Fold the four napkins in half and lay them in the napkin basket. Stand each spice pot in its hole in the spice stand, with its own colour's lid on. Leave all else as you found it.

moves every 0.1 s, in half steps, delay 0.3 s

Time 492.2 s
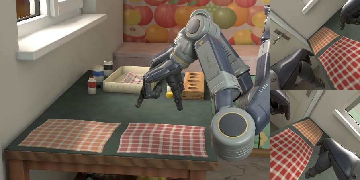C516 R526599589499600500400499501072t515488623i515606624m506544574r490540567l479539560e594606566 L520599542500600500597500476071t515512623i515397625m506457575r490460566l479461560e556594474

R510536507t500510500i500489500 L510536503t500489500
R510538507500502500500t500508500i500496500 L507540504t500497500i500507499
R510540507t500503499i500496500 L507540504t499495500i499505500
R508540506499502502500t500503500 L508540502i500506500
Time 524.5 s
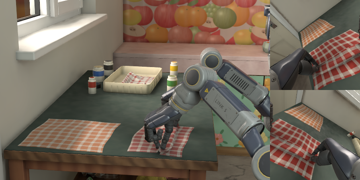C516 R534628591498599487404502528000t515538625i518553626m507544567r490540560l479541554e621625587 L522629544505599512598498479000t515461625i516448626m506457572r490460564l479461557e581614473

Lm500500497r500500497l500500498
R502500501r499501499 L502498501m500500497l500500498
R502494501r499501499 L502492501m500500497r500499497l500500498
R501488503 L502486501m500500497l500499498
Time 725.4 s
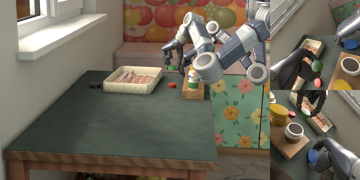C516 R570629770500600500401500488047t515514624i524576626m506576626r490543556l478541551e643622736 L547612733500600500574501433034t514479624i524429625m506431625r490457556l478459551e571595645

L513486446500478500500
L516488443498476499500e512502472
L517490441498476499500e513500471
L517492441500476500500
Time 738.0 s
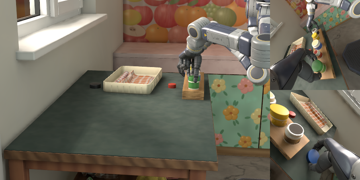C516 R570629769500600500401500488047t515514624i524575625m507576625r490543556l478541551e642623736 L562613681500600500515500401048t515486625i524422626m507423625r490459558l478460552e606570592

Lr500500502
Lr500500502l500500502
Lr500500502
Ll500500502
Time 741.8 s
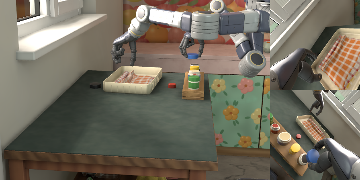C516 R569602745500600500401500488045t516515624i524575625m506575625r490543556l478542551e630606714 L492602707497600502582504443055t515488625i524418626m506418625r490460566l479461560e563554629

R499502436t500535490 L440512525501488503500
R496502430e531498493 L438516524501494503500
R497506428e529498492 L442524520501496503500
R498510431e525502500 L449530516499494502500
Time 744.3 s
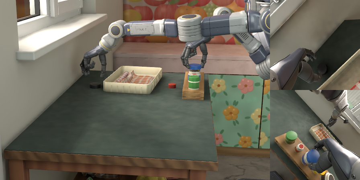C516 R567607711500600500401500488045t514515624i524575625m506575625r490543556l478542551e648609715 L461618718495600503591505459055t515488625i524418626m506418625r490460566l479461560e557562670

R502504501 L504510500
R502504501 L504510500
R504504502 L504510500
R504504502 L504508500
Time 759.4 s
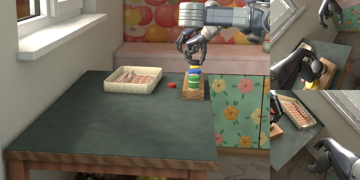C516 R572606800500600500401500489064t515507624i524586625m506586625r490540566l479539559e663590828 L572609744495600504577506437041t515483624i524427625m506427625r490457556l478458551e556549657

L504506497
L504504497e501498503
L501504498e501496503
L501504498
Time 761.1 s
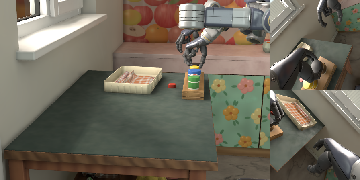C516 R572606800500600500401500489064t515507624i524586625m506586625r490540566l479539559e663590828 L572612744495600504577506437040t514483624i524427625m506427625r490457556l478458551e556551657

hold
hold
L502506496
L502502496
L501500498
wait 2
L502502496t502483497i499509498m500508498
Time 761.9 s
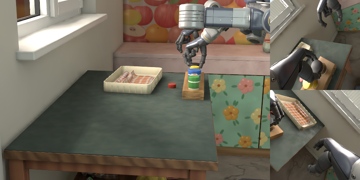C516 R572607800500600500401500489064t515507624i524586625m506586625r490540566l479539559e663590828 L572612744496600504578506437040t514483624i524427625m506427625r490457556l478458551e556551657

Lt500500499i500501500m500501500
Lt500502500i500498500m500499500
Lt500502500i500497500m500497500
Lt500503500i500496500m500496500
Lt500506500i500492500m500492500r500501502l500501501
Lm500492500r500502505l501502505
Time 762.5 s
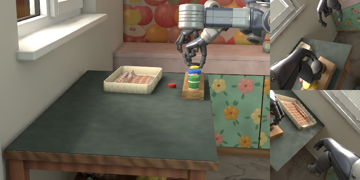C516 R572606800500600500401500489064t515507624i524586625m506586625r490540566l479539559e663590828 L572612744495600504578506437045t514486624i524426625m506426625r490457556l478458551e556551657

Lt501503500r500501504l500501503
Lt501500500r500502506l501501506
Lr500501505l500501504
Lt500499500m501500500
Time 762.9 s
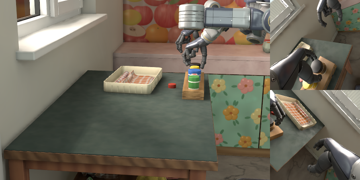C516 R572606800500600500401500489064t515507624i524586625m506586625r490540566l479539559e663590828 L572613744495600504577506437058t514491624i524418625m506418625r490458559l478460554e556551657

hold
Lr500500502l501500501
hold
hold
hold
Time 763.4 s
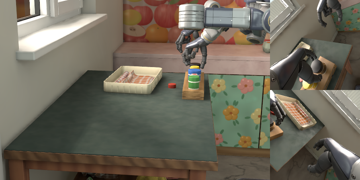C516 R572606800500600500401500489064t515507624i524586625m506586625r490540566l479539559e663590828 L572613744495600504577506437058t515490624i524417625m507417625r490459565l479461559e556551657

L501486498
L501474498
L501472498
L502472496
L496472495e501480489
L492476494
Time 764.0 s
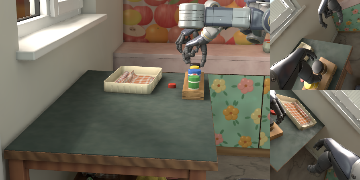C516 R572606800500600500401500489064t515507624i524586625m506586625r490540566l479539559e663590828 L572610744495600504577506437058t515490624i524417625m507417625r490459566l479461559e556550657

L496486495
L499494497
hold
R501498498
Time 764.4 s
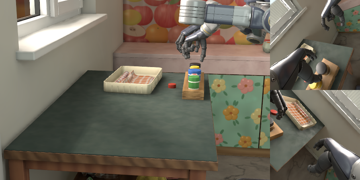C516 R572606800500600500401500488064t515507624i524586625m506586625r490540566l479539559e663590828 L571604743495600504577506437058t515490624i524417625m507417625r490459566l479461559e556546655

L500500496t500495500i499504500m500504500
L493496487t500494500i499505500m500505500
L483494480498502499500i500505500
L473494470499504497500i500501500m500501500
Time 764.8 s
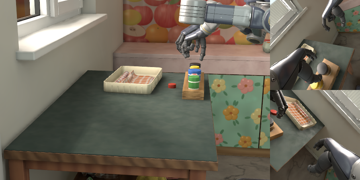C516 R572606800500600500401500489064t515507624i524586625m506586625r490540566l479539559e663590828 L571604743495600504578506437058t515490624i524417625m507417625r490459566l479461559e556546655

L465494464499506497500t501488499i500506499m500505499r500500498l500500499
L464494461498506499500t500497500i500502500m500502500r500501500l500500501e515494440
L463496463498504499500t501488498i499507499m499507499r500500498l500500499e516492443
L463500463498504499500t499505501i500498501m500499501r500500501l500500501
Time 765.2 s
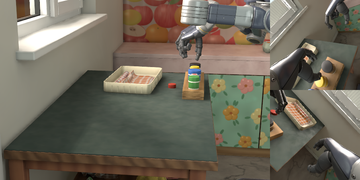C516 R572606800500600500401500489064t515507624i524586625m506586625r490540566l479539559e663590828 L566603738497600503576505436048t515484624i524422625m507421625r490459566l479461559e557546648

L461502462499506497500i500498500
L460508459499506497500
L459514458498506499500m500499500
L461518462498506499500e520506461
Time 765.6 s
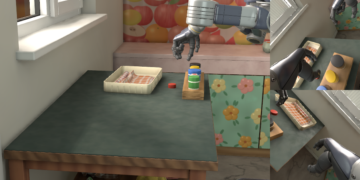C516 R572606800500600500401500489064t515507624i524586625m506586625r490540566l479539559e663590828 L557602730498600502574503432037t515478624i523426625m506425625r490460565l479461559e561545635

L466522466498506499500
L477530475498506499500
L487536482
L493544487500504500500
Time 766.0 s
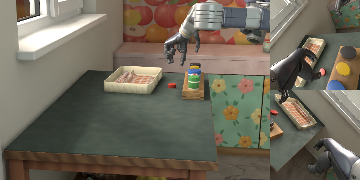C516 R571606800500600500401500489064t515507624i524586625m506586625r490540566l479539559e663590828 L548606722499600501570501429044t515483625i523424625m506423625r490460566l479461560e565547624

L497552492
L500554496e500528500
L501552498
L502544501
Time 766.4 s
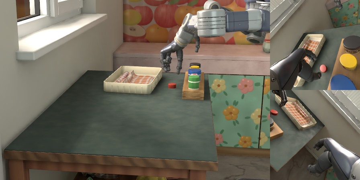C516 R572606800500600500401500489064t515507624i524586625m506586625r490540566l479539559e663590828 L545615718500600500568500426044t515483625i523424625m506423625r490460566l479461560e568552620

L503536499
L503526499
L501518498
L503508499
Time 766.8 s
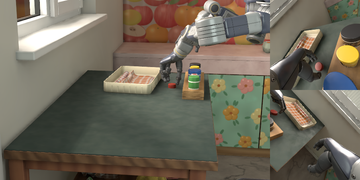C516 R571606800500600500401500489064t515507624i524586625m506586625r490540566l479539559e663590828 L545626718500600500568500426044t515483625i523424625m506423625r490460566l479461560e568559621

L501502498
hold
hold
Lt500494499i500504500m500504500
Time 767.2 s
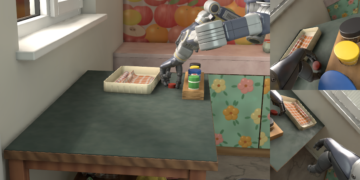C516 R571606800500600500401500489064t515507624i524586625m506586625r490540566l479539559e663590828 L545629718500600500568500426045t515483625i523424625m506423625r490460566l479461560e568563621

Lm500505500
Lt500494500i500504500m500505500
Lt500496500i500504500m500505500
Lt500497500i500504500m500505500
Lt500496500i500504500m500505500
Lt500496500i500504500m500505500
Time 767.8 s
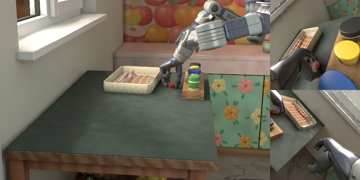C516 R571606800500600500401500489064t515507624i524586625m506586625r490540566l479539559e663590828 L545629718500600500568500426034t515477624i523428625m506428625r490460566l479461560e568563621

Lt500501500i500499500m500505500
Lt500497499i500501500m500501499
Lt501492498i500503499m500502498r500500498l500500498
Lt501487497i500505499m500503498r500500497l501500497
Lt501492498i500503499m500503499
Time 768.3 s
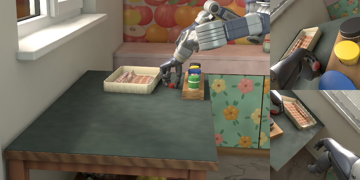C516 R572606800500600500401500489064t515507624i524586625m506586625r490540566l479539559e663590828 L545629718500600500568500426029t515476625i524431625m506433626r490460566l479461560e568563621

Li499503499r500500497l501499497
Lt500493499i499504499m500504499r500500497
Ll500500498
Lr500500497l500500498
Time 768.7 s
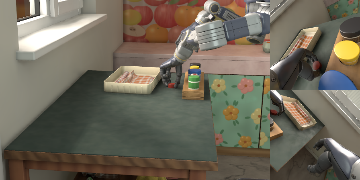C516 R571606800500600500401500489064t515507624i524586625m506586625r490540566l479539559e663590828 L545629718500600500568500426027t515474624i524431625m507433625r490460563l479461557e568563621

Ll500500498
Lt501492498r500499497l500499498
Ll500499498
Lt501491498r500499498l500499498
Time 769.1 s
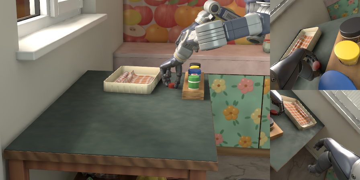C516 R571606800500600500401500489064t515507624i524586625m506586625r490540566l479539559e663590828 L545629718500600500568500426027t515475624i524431625m507433625r490460560l479460554e568563621

hold
L503496499t500488497i499506499m499506498r499499499
L503486499t501480494i499510497m499510496
L501472498t502473491i499514496m499513495r499499500
L501458498t503472490i499514496m500513495r500499499e497468501
L503450499t503471490i498515496m500514495e497462501
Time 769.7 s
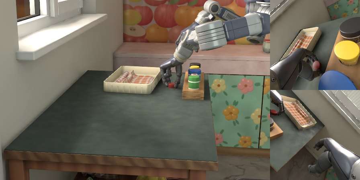C516 R571606800500600500401500489064t515507624i524586625m506586625r490540566l479539559e663590828 L545629718500600500568500426027t515474624i523431625m506433625r490459557l478459551e568562621

L503444499500498500500r500499499e498462499
L505444496500494500500e502464496
L510444489500492500500
L516446483500490500500
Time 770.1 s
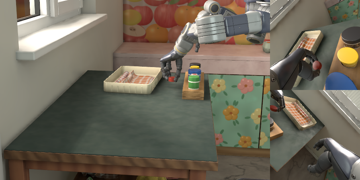C516 R571606800500600500401500488064t515507624i524586625m506586625r490540566l479539559e663590828 L545621718500600500568500426025t515473624i524432625m506434625r490458556l478459551e568556620

L520458479500488500500
L523470474500486500500
L528480467500484500500
L533486463500484500500e521482477
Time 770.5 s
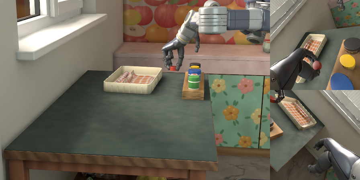C516 R571606800500600500401500489064t515507624i524586625m506586625r490540566l479539559e663590828 L546609716500600500572500431025t515473624i524432625m506434625r490457556l478459551e569549619

L537490459500484500500
L540494453498482499500
L539496455498484499500
L538500461500486500500
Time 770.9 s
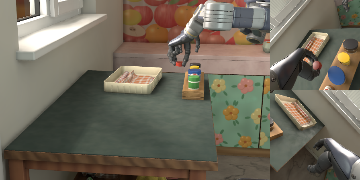C516 R571606800500600500401500489064t515507624i524586625m506586625r490540566l479539559e663590828 L552604709500600500580501439025t515473624i524432625m506434625r490457556l478459551e573545614

L535508468501488498500
L526516475e518502482
L518516482500496500500
L513512489
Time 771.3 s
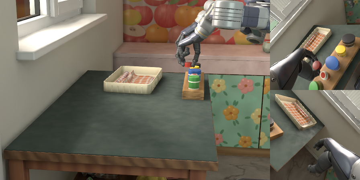C516 R572606800500600500401500489064t515507624i524586625m506586625r490540566l479539559e663590828 L561603700500600500586500450025t515473624i524432625m506434625r490457556l478459551e579544608

L509506496
L505502498498500499500
hold
L500498500
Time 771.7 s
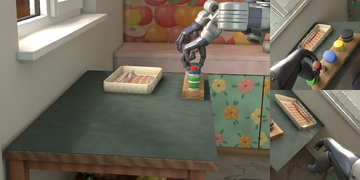C516 R572606800500600500401500488064t515507624i524586625m506586625r490540566l479539559e663590828 L565606696500600500588500453025t515473624i524432625m506434625r490457556l478459551e582546605

hold
L501504498
L501508498
L501508498t504471489m499514494
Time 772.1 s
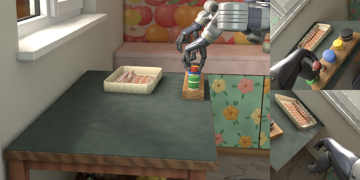C516 R571606800500600500401500489064t515507624i524586625m506586625r490540566l479539559e663590828 L565606696500600500588499453025t515473624i524432625m506434625r490457556l478459551e581545605

L501508498
L503508499
L503506499
L503504499
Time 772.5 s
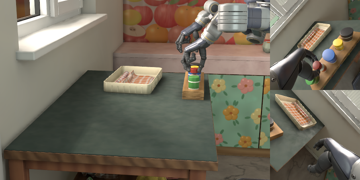C516 R571606800500600500401500489064t515507624i524586625m506586625r490540566l479539559e663590828 L565608696500600500588499453025t515473624i524432625m506434625r490457556l478459551e581546605

L501506498
L501506498
L500506500
L502506501
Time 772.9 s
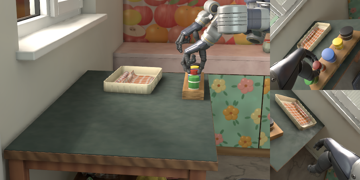C516 R571606800500600500401500489064t515507624i524586625m506586625r490540566l479539559e663590828 L565609696500600500588499453025t515473624i524432625m506434625r490457556l478459551e581548605

L503506499
L503506499
L501506498
L501506498
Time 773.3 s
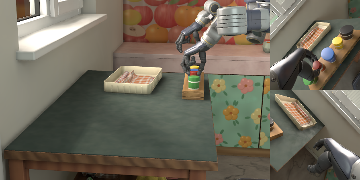C516 R571606800500600500401500489064t515507624i524586625m506586625r490540566l479539559e663590828 L565611696501600500588499453025t515473624i524432625m506434625r490457556l478459551e581549605

L503504499
L503502499
L503504499
hold
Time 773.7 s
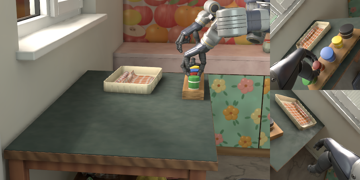C516 R571606800500600500401500489064t515507624i524586625m506586625r490540566l479539559e663590828 L565613696500600500588499453025t515473624i524432625m506434625r490457556l478459551e581550605

L501500498
L501500498500500500500
hold
L503500499
hold
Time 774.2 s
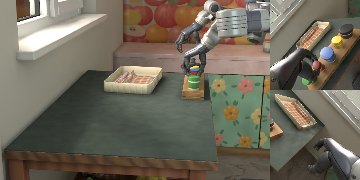C516 R572606800500600500401500489064t515507624i524586625m506586625r490540566l479539559e663590828 L565613696500600500588500453025t515473624i524432625m506434625r490457556l478459551e581550605

Lt502472490i498516495
hold
L503504499
L503506499
L503508499
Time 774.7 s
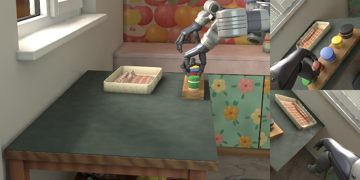C516 R571606800500600500401500489064t515507624i524586625m506586625r490540566l479539559e663590828 L565613696500600500588500453025t515473624i524432625m506434625r490457556l478459551e581551605

hold
L501508498
L501510498
hold
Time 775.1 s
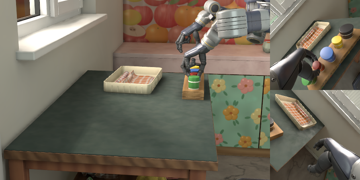C516 R572606800500600500401500489064t515507624i524586625m506586625r490540566l479539559e663590828 L565613696500600500588500453024t514473624i524432625m506434625r490457556l478459551e581551605

hold
L503506499
L504502497
L504502497
L503500499
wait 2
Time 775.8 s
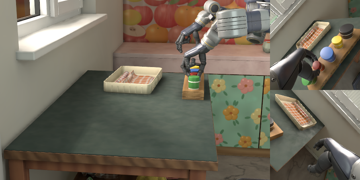C516 R571606800500600500401500489064t515507624i524586625m506586625r490540566l479539559e663590828 L565613696500600500588500453024t514473624i524432625m506435624r490457556l478459551e581551605

Lt503478493i498512497m500510497
Lt501492498i499504499m500503499
Lt500501500i500499500m500499500
Lt500502500i500498500m500498500
Lt500503500i500497500m500497500
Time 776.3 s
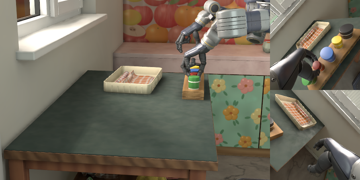C516 R572606800500600500401500489064t515507624i524586625m506586625r490540566l479539559e663590828 L565613696500600500588500453025t514473624i524432625m506434625r490457556l478459551e581551605

Lt500504500i500496500m500496500
L501500498t500511500i500490500m500490500r500500503l500501502
Lt501509500i500493500r500501504l500502505
Lt501506500i500496500r500502507l500501504
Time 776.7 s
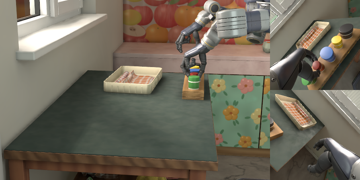C516 R571606800500600500401500489064t515507624i524586625m506586625r490540566l479539559e663590828 L565613696500600500588500453031t514476624i524429625m506431625r490457556l478459551e581551605

hold
Lr500500503l501500502
Lr500500502
Lr500500502l500500502
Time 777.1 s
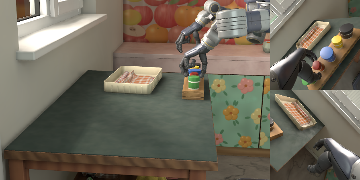C516 R572606800500600500401500489064t515507624i524586625m506586625r490540566l479539559e663590828 L565613696500600500588500453048t515485624i524422625m506422625r490459561l478460555e581551605

Ll500500502
Lr500500502
L503498499r500501501
L503494499l501500501
L501490498
L500486500l500501501
